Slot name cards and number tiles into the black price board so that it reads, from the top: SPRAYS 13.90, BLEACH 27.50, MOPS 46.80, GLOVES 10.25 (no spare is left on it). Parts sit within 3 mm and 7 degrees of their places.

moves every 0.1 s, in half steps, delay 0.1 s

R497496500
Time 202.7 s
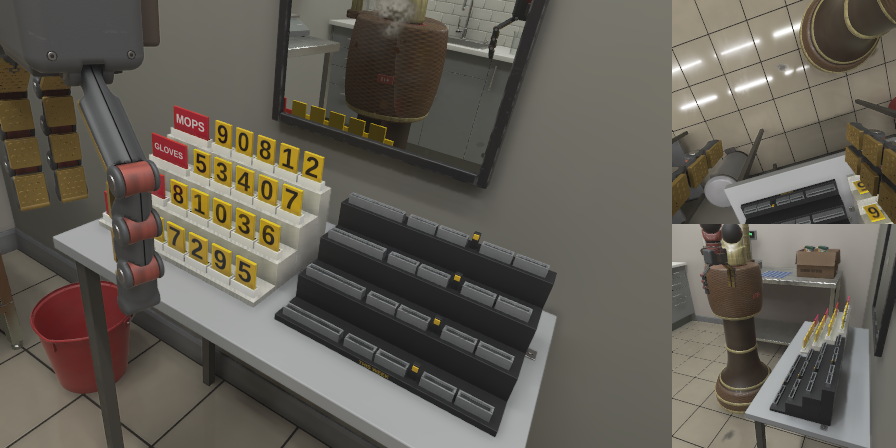C531 R467552313499600500431499573132e397405323

B501497500
B505490500
B511479500
B516469500
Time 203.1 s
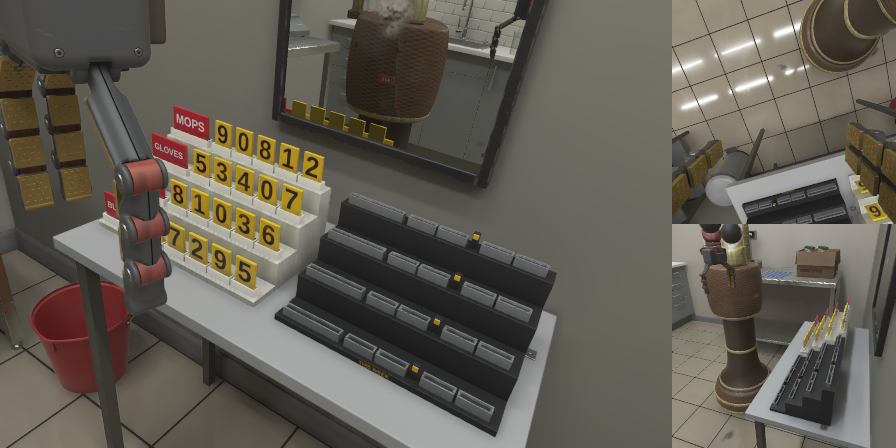C531 R469551313500600500431500573132e399405322

B520461500
B523453500
B526447500
B529444501
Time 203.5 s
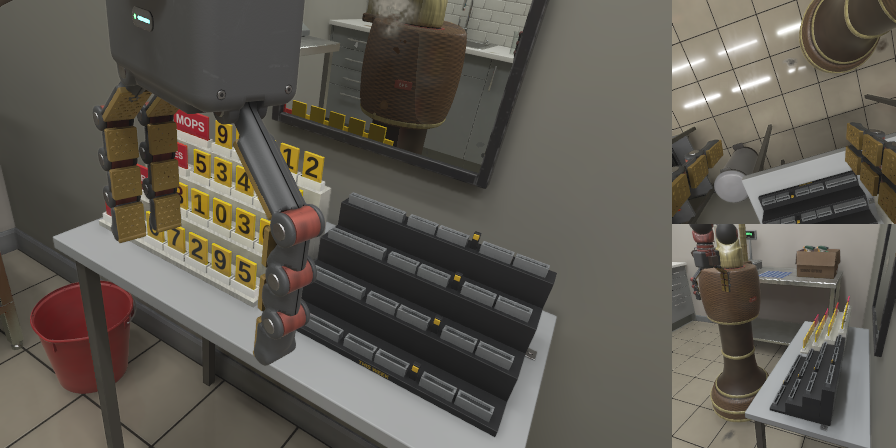C531 R489552306499600500431500573132e417405316

B530442501
B529442500
B528444500
B526448500
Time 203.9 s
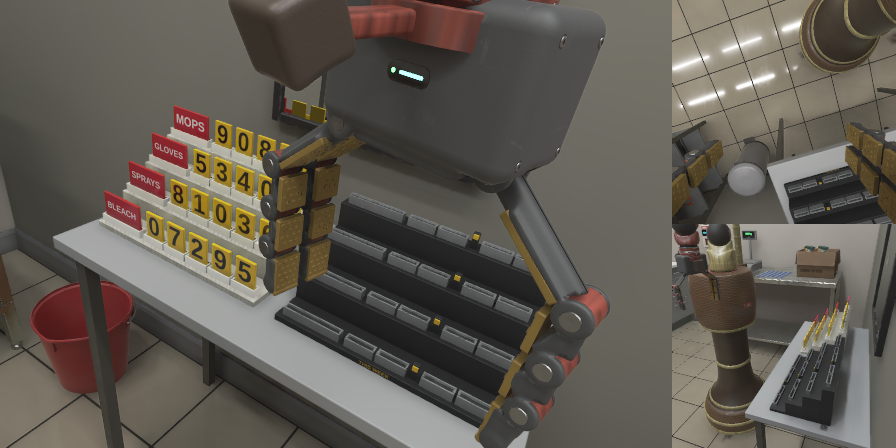C531 R516552296499600500431499572132e443405306

B523454500
B519462500
B515470500
B510480500
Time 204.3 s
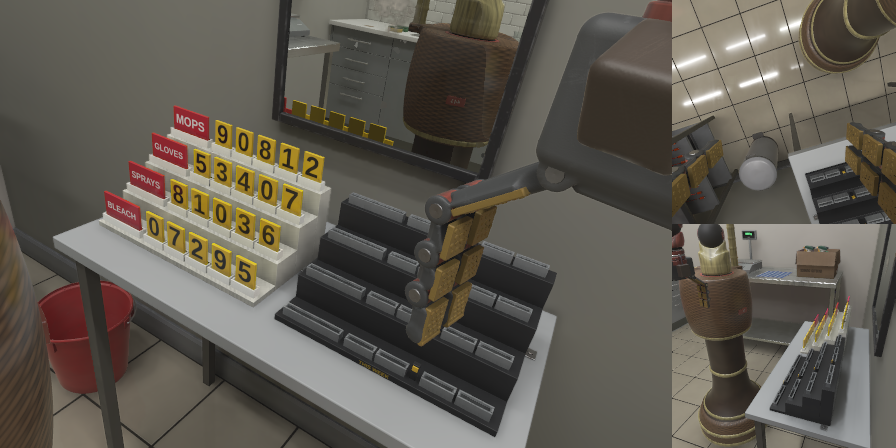C531 R536552289499600500431499572132e464404299

B505490500
hold
hold
hold
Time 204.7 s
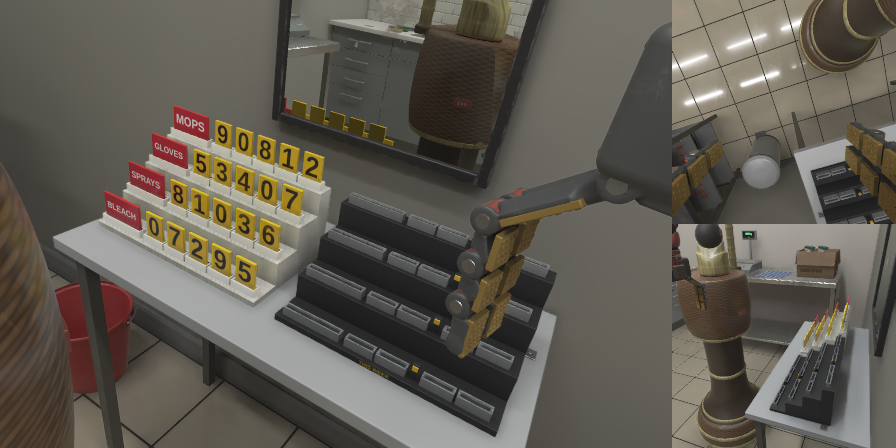C531 R539552287499600500431499572132e469404297

hold
R496502507500498500500
R484502521500496500500
R468502541500494500500
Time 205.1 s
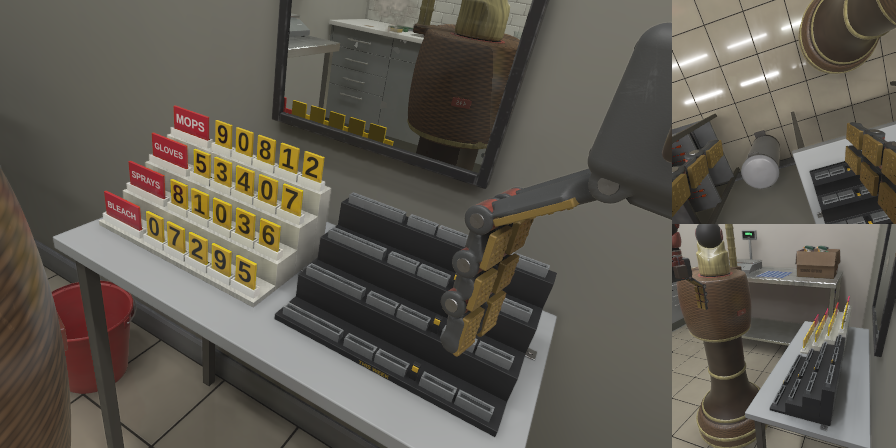C531 R539552289499600500430499572132e470405297

R456504560500492500500
R446508575500488500500
R440512584500484500500
R439512585501480499500
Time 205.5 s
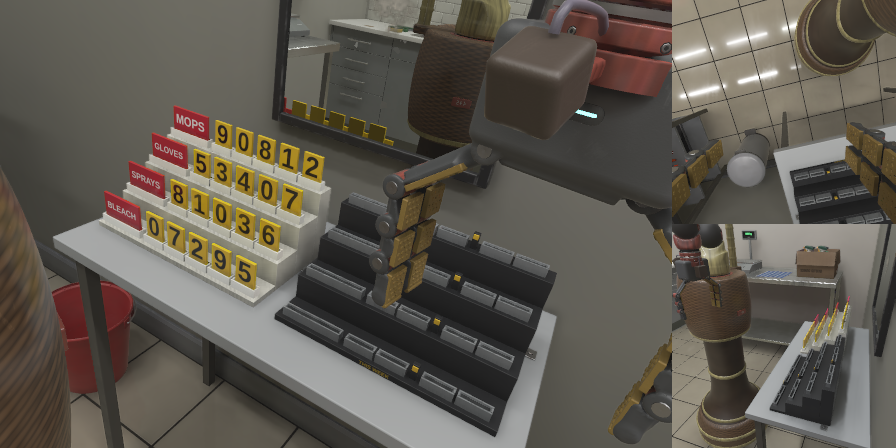C531 R531554300499600499426500567132e466403303

R440512584503476500500
R439514585501474501500
R440512586501470501500
R440512586503468500500
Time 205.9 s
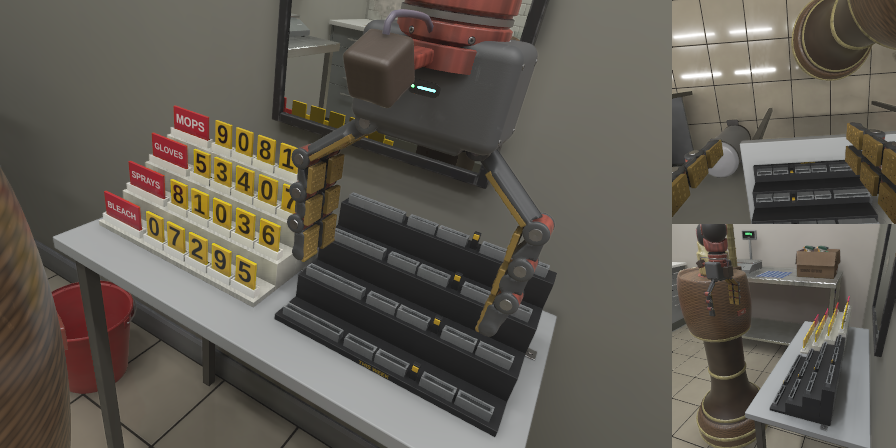C531 R517558321500600499414500552132e460401311

R440512586503468500500
R438512587503470503500
R438512587503470503500
R440514586503468500500
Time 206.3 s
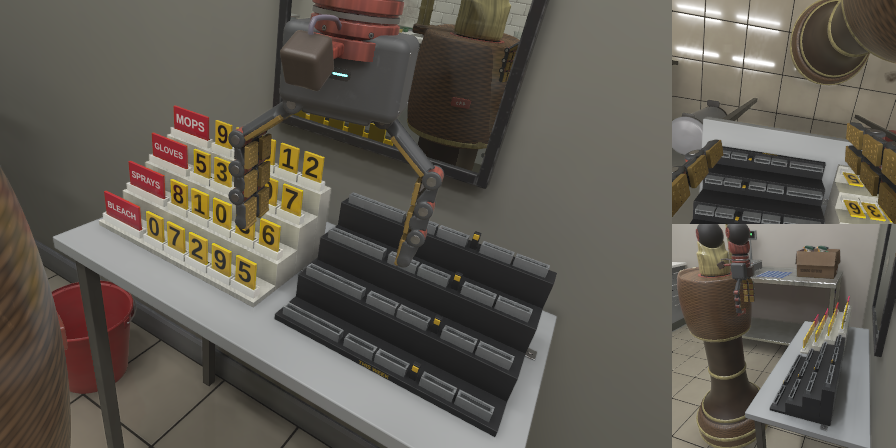C531 R504561340500600499405500530132e456401320

R440514586503468500500
R440512586503468503500
R440512586503468503500
R440512586504470501500
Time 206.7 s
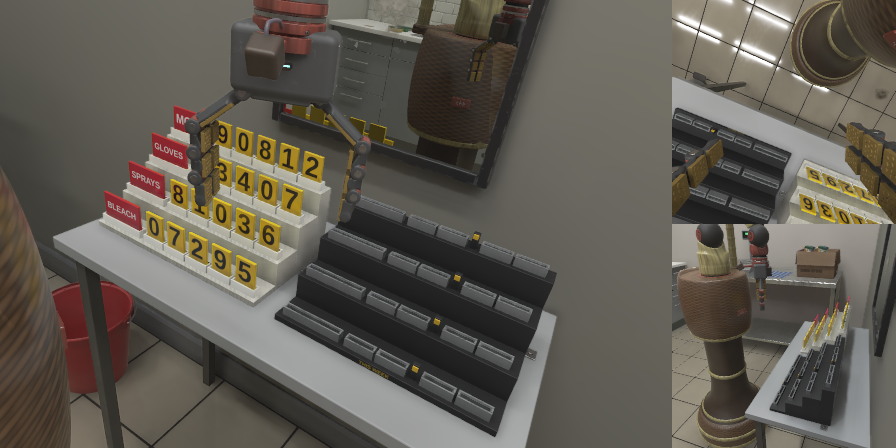C531 R493564357500600498400500509132e452402330

R439512585504470501500
R440512584501472501500
R442512585501476501500
R444512582503478503500
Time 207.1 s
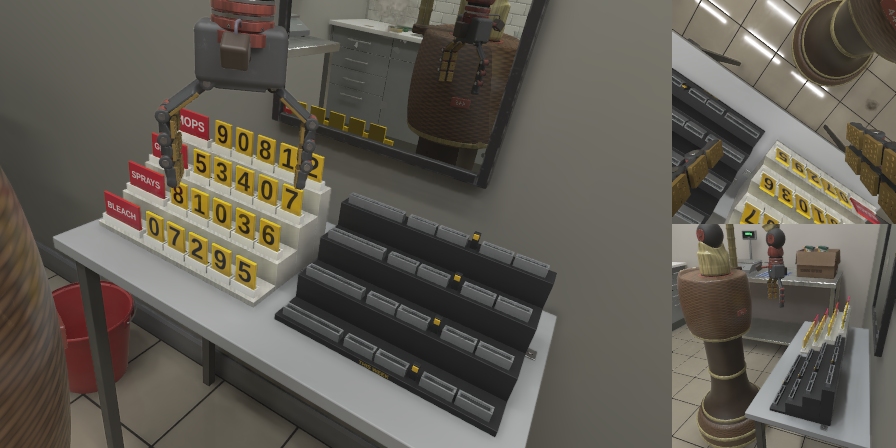C531 R479568378501600498401500485132e448405341

R450512573503482503500
R459508560503486503500
R467504545503488503500
R479502529
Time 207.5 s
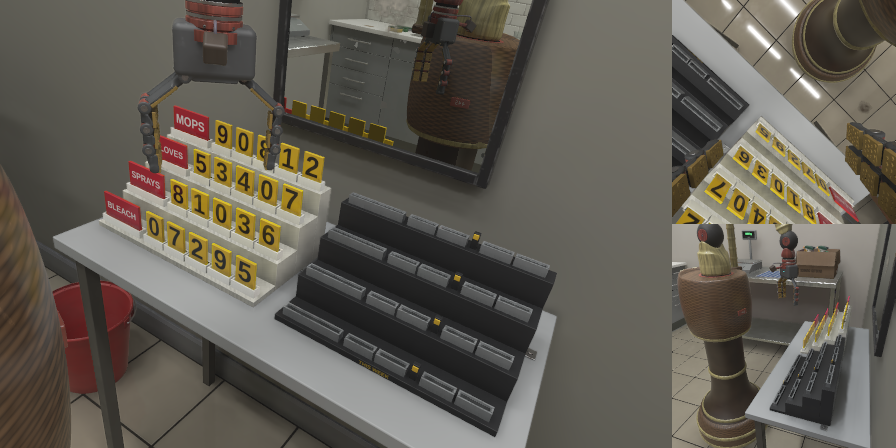C531 R469570393500600499404500473132e444408351

R488500516503496500500
R496498507
hold
R500498497
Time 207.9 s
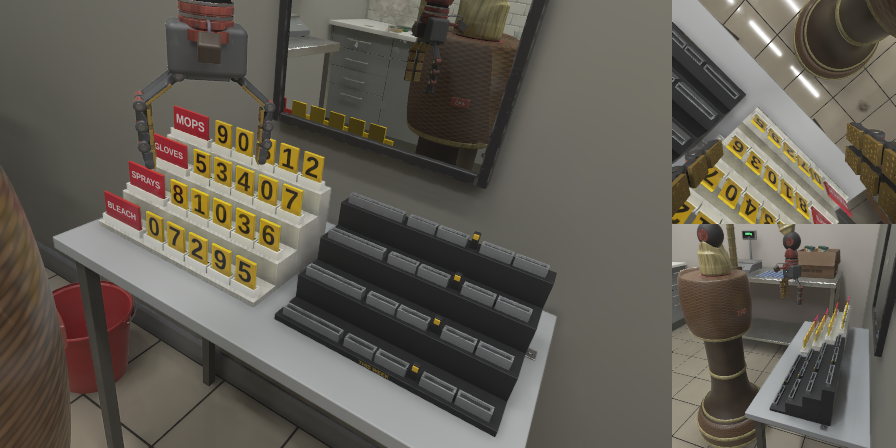C531 R466571397500600500405500470132e442409354

hold
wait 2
R500494497
R500492494
hold
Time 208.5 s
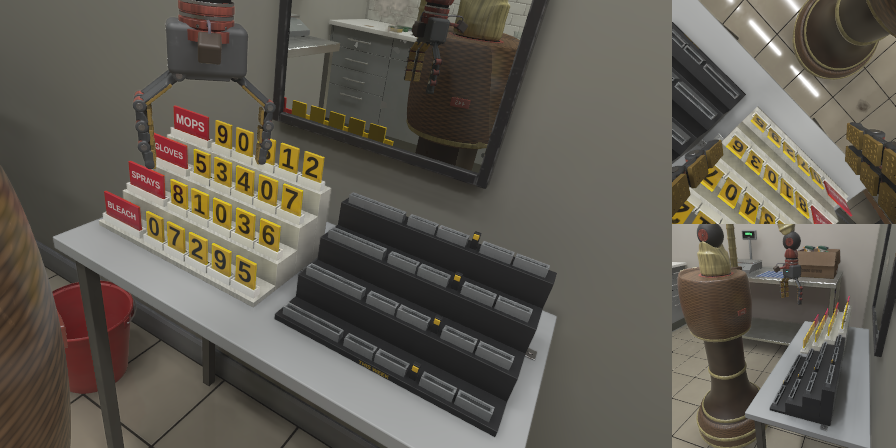C531 R466571397500600500405500470132e442409354

hold
hold
R496500504500498500460
R489500515500498500460
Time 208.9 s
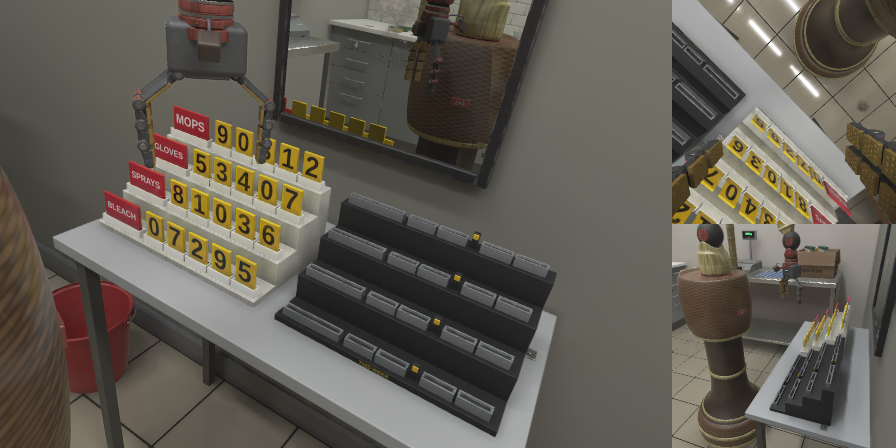C531 R466571397500600500405500470132e442409353

R479502529500496500460
R468504541500492500500
R460508556501490501500
R454510566501488501460
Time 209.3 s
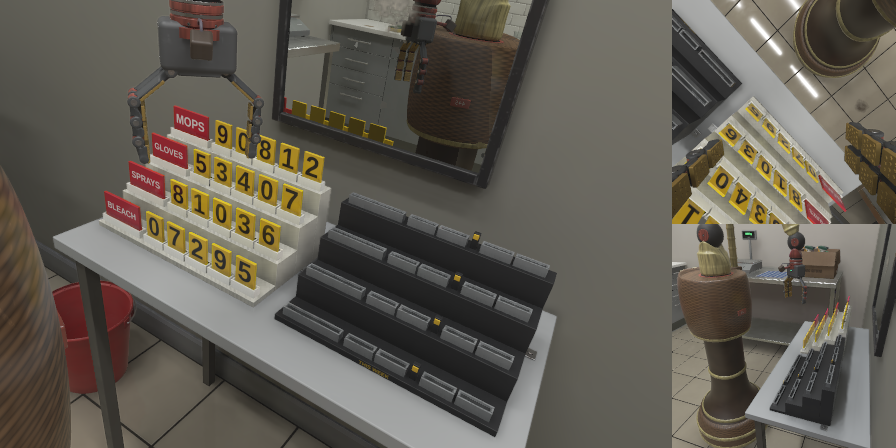C531 R462572403500600499406500466130e440410358

R450510570501484501460
R450510570501482501460
R450510570501480501460
R450510570501476501460
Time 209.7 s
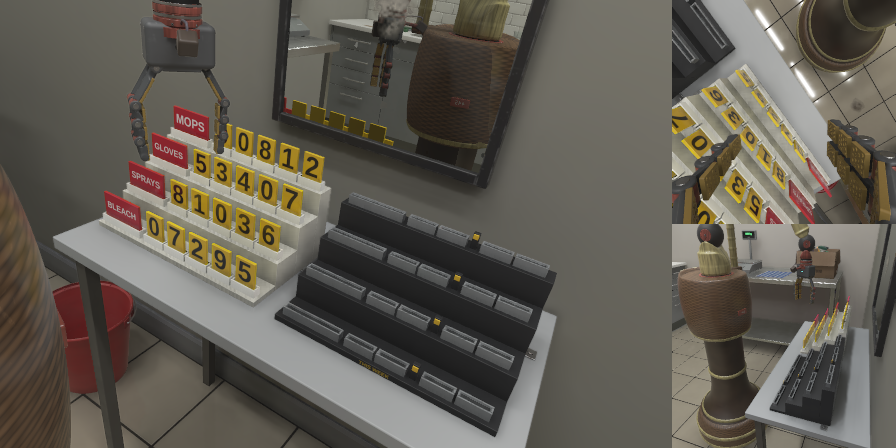C531 R450575421500600499411500454095e435415368

R450510570503474500460
R451512569503472500460
R451514572501472501460
R451516572501472501467
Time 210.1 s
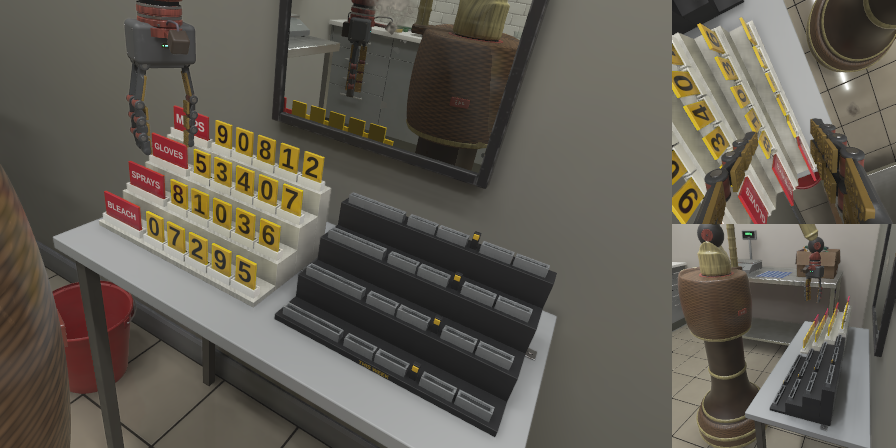C531 R439579437501600499422500437058e429421377

R451518569501474501500
R452520567503476500500
R454526566503478500500
R453530563501480501500
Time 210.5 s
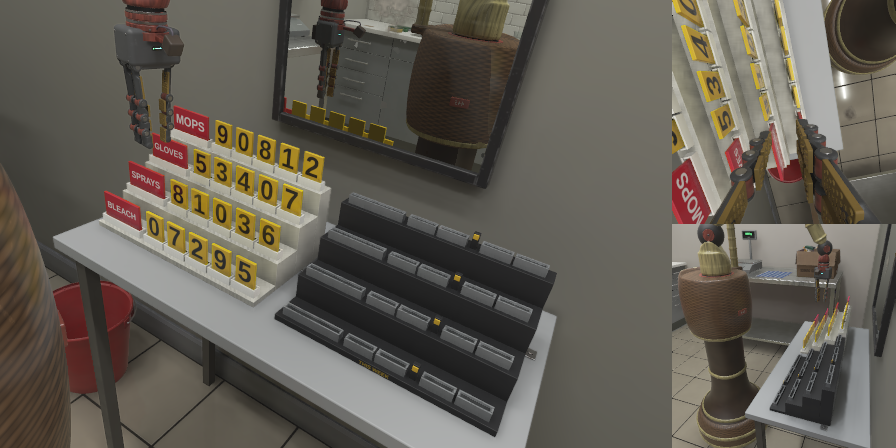C531 R430583451501600499434500425029e423430387

R460532556501484501500
R468536544503486500500
R479534529504490501500
R488530516503492503500
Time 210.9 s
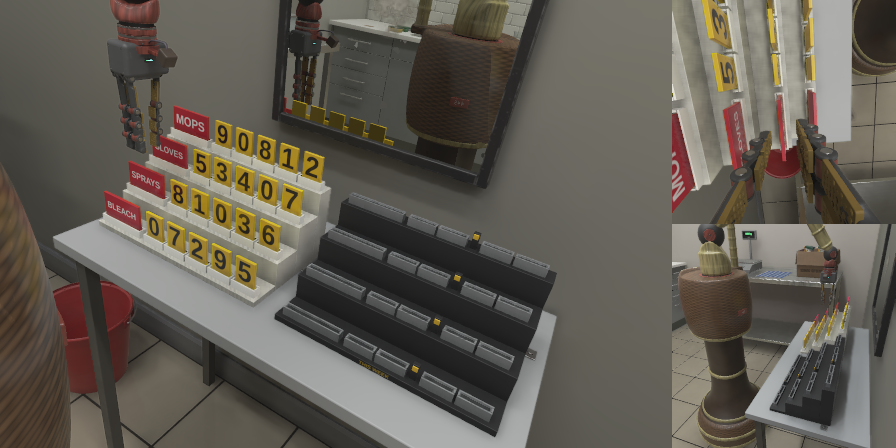C531 R420592465501600499445500416029e418441396

R495522506501494501500
R499512499
R500504497
R500498497
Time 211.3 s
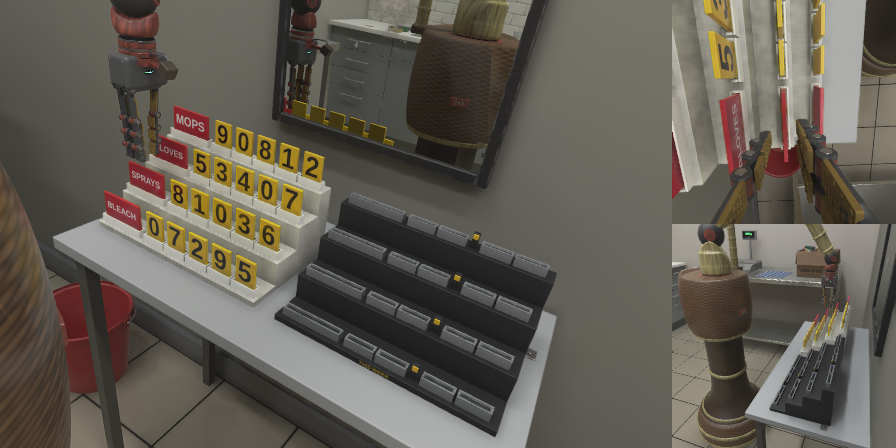C531 R419597467500600499448500414029e417446399

hold
hold
hold
R503506494501498501500
R504520493
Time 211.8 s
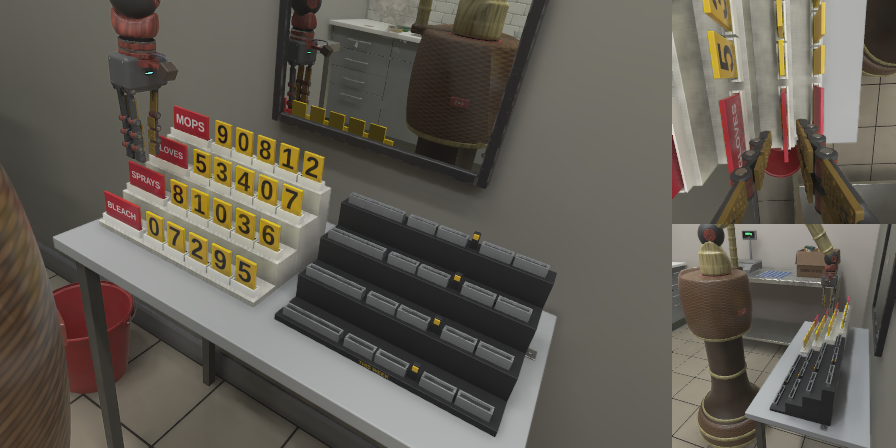C531 R419598467500600500448500414029e418447399

R504538493
R503546497503500500488
R501540496
R500524497
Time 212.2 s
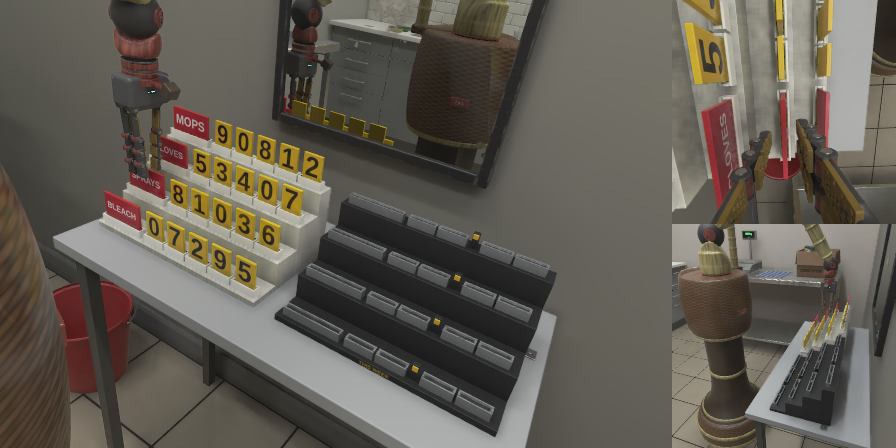C531 R420607466499600501449500414029e418452401

R501508496
hold
R500494497
R500496497500500500482
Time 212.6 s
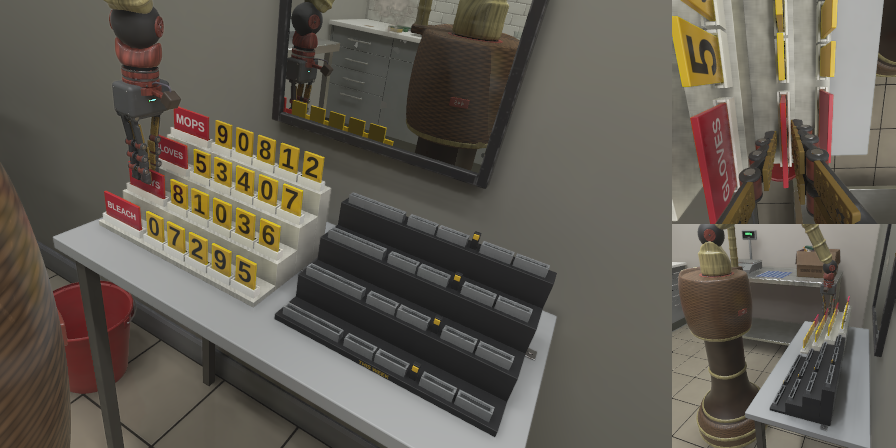C531 R420609466499600501449501414017e418455402

hold
hold
hold
hold
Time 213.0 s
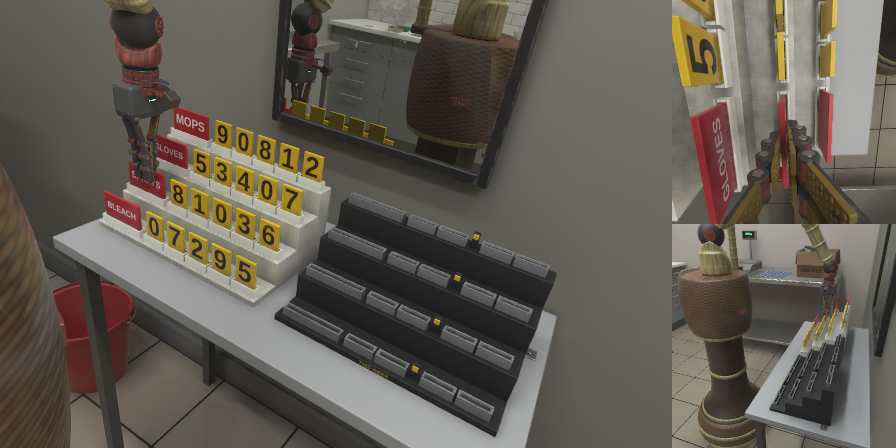C531 R420609466499600501449500414005e418455402

hold
R500494497
R500484497
R500470497
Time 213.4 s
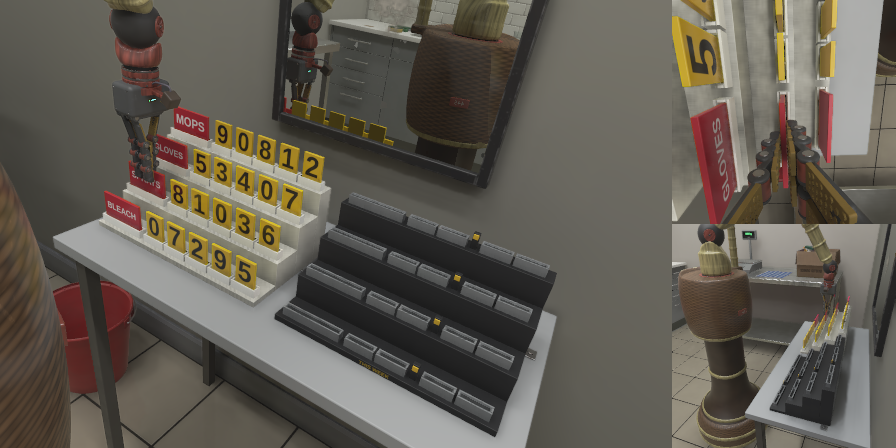C531 R420609466499600501449500414005e418455402

R500450497
R504432496
R515412492
R526400489
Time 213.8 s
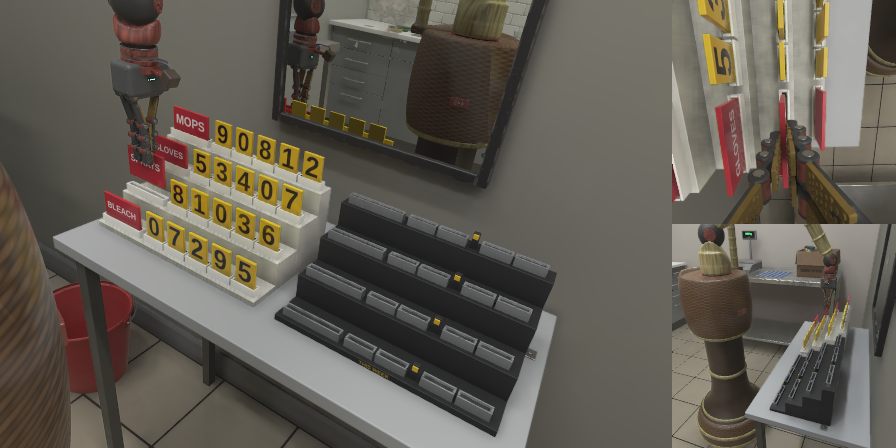C531 R420600466499600501449501414005e418447399

R545400484
R563408481
R581424476
R591440472
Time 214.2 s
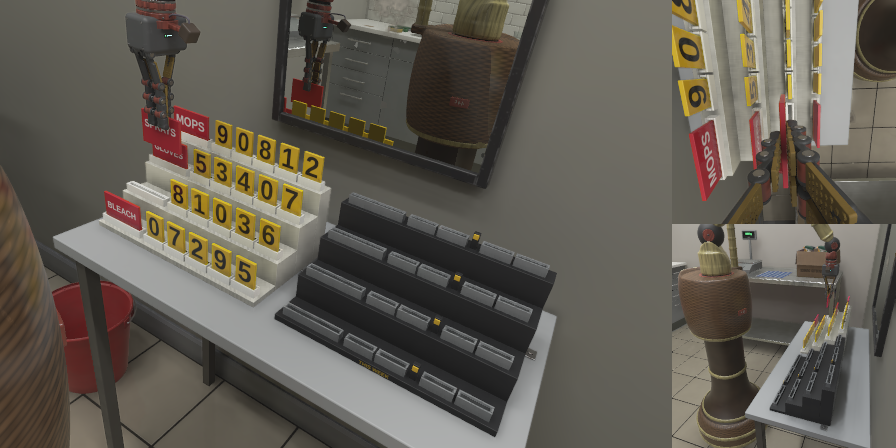C531 R432577463499600502449501414005e423432390

R599456468
R602466468
R605474468
R606478467
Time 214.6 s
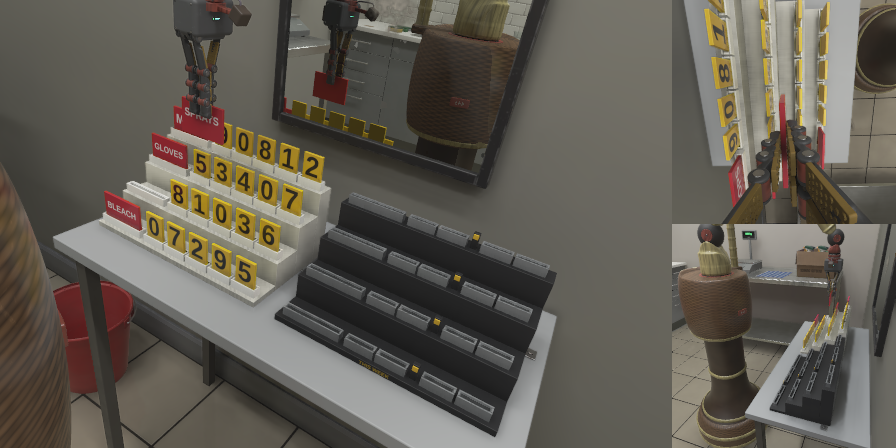C531 R454569457499600501449500414005e434426383

R606478467
R605478468
R605478468
R606478467
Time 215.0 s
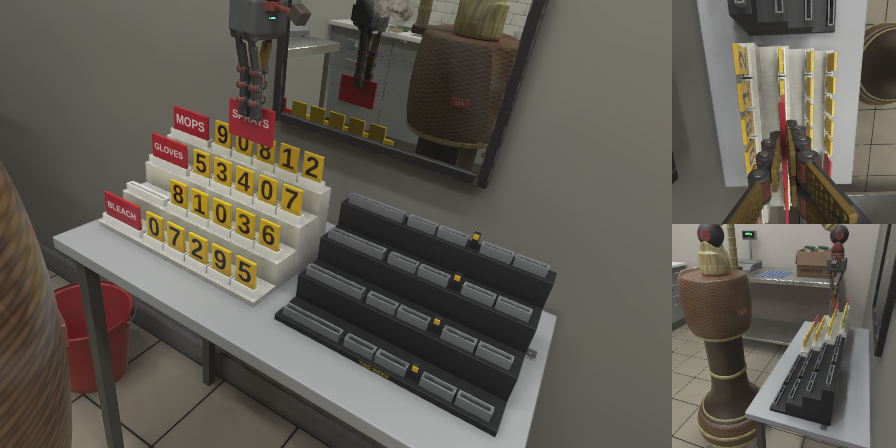C531 R477565450498600501449500414005e445424378

R606480467
R605484468500500497500
R606490467
R607492468
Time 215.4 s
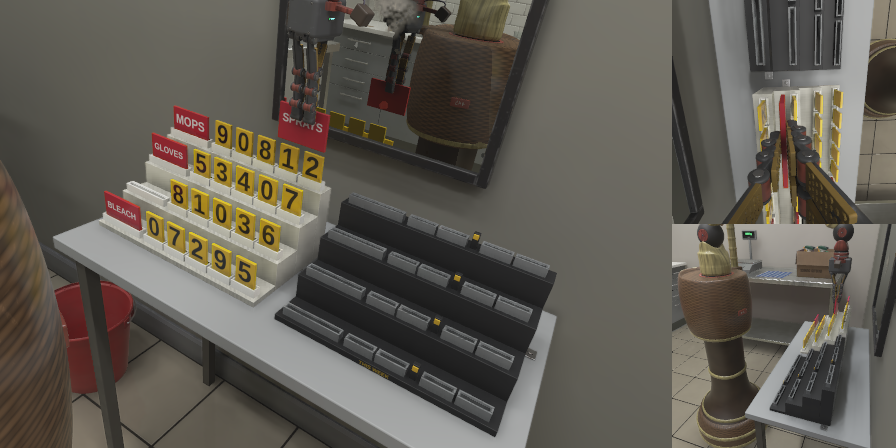C531 R500562443499600501449500414005e456424373

R606498467
R603510467
R595524470
R584538473
